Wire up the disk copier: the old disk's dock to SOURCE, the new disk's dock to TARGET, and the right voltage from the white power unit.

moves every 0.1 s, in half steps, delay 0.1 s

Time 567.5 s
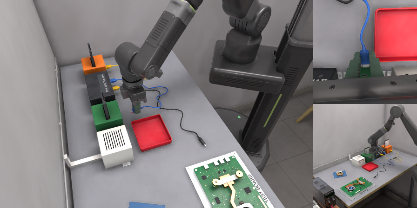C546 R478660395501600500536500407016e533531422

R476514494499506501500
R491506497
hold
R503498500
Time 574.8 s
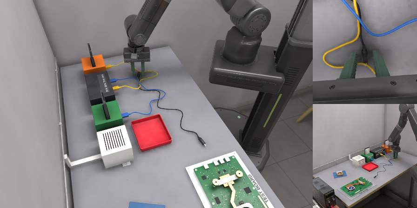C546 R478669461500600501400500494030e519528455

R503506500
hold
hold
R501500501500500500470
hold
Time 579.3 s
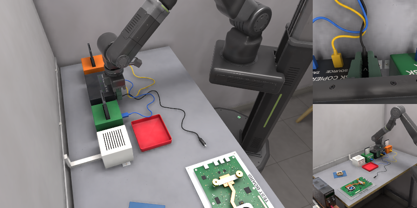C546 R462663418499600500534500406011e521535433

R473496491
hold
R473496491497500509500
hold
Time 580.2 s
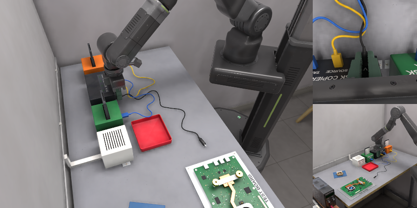C546 R462663418500600500533500406011e521534433

R507498504
hold
hold
R501498501
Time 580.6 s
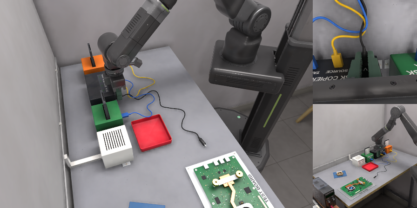C546 R462663418499600499534500406011e521534433

R496498499500500500514
hold
hold
hold
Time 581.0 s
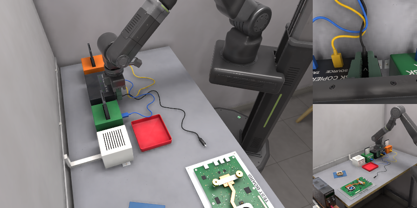C546 R461663418499600499534500406021e521535433

R501496501
R506486503
R513474504500500500505
R524458503500496500500
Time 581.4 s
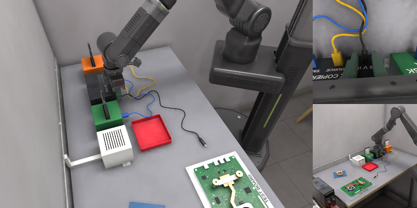C546 R462661418499600499534500406030e523533434

R537448499500490500500
R553460484500478500500
R567482467501464499500
R578498452501452499500
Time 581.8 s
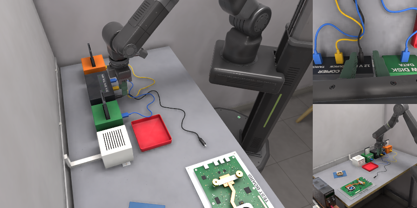C546 R471653415499600499545500411030e532525434

R585506445500444500500
R587508445500442500500
R587506445500444500500
R586506444499444499500
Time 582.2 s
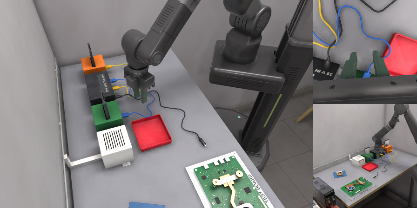C546 R489654403499600500578501437030e542522426

R586508444499442499500
R587508445500442500500
R587506445500444500500
R587506445500444500500
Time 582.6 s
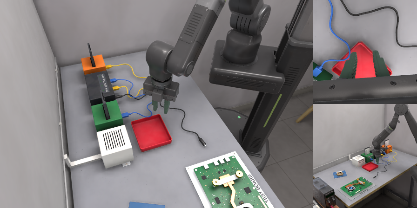C546 R508656390499600500597501477030e553521419

R586508444499444499500
R585508445500444497500
R583506446501446499500
R574506454500452500500
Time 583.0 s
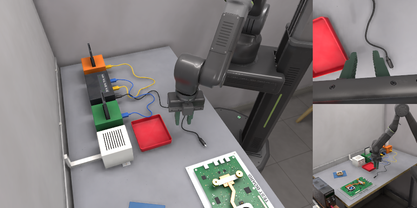C546 R527658377500600500598500520030e564521412

R560506463499460499500
R540504475499472499500
R525500485500484500500
R511500494
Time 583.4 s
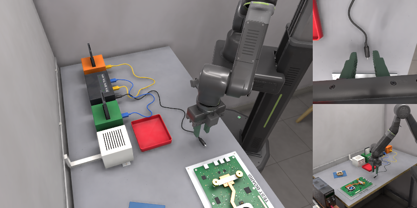C546 R539659369500600500589500546030e570522408

hold
R499498501499500499500
hold
hold
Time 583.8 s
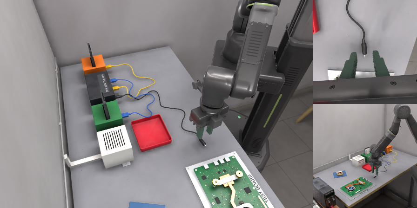C546 R540659369500600500588500547030e570522408

hold
hold
R499500501
R497500503
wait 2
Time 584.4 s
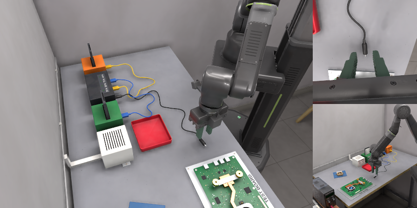C546 R539659369500600500588500547030e570522408

hold
R501508501
R501518501
R500528500
R500534500
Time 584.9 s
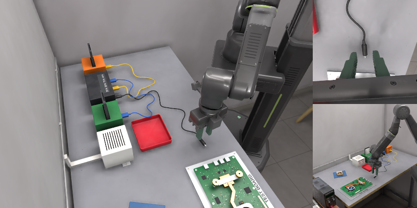C546 R540662369500600500588500547030e569524406

R499532501
R500524503
R500520503
R501516501
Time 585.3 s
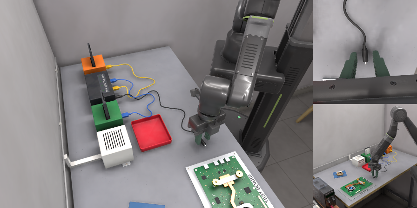C546 R539669369500600500588500547030e568528402

R500508500
hold
hold
R500500503500500500470
hold
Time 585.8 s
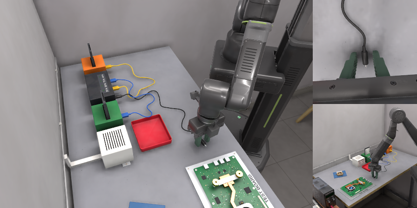C546 R539670369500600500588500547030e567529401

hold
hold
hold
hold
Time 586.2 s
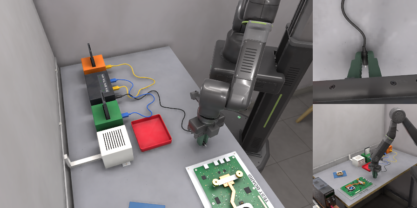C546 R539671369500600500588500547011e567529401

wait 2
R501486501500502500500
R499470501500504500500
R494446503500512500500
R486428503500524500500
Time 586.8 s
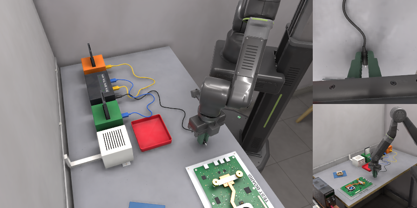C546 R539667369500600500589500546011e568527403

R465434505500544500500
R444452507500562500500
R425478509500574500500
R414496510500584500500
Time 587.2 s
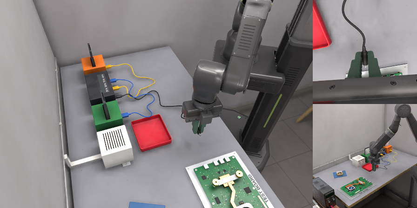C546 R530653370500600500600500508011e564521412

R410504511500588500500
R410506511501588501500
R410506511500588503500
R413506511499586501500
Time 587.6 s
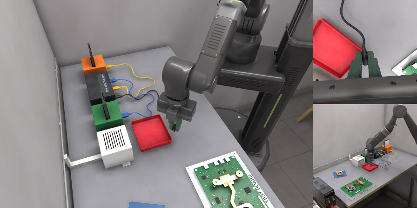C546 R510655372500600501583500444011e553526412

R418510505499574501500
R425518501500558500500
R433524495500542500500
R443526490500528500500
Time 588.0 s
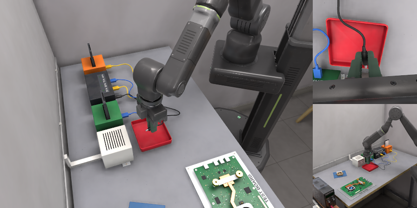C546 R492658373501600500544500410011e542533411

R460522490499516501500
R476516494499508501500
R490506496
R499500499
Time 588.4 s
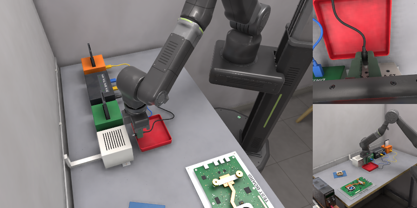C546 R484663371500600500534500406011e537538409

hold
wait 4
R503498500
hold
hold
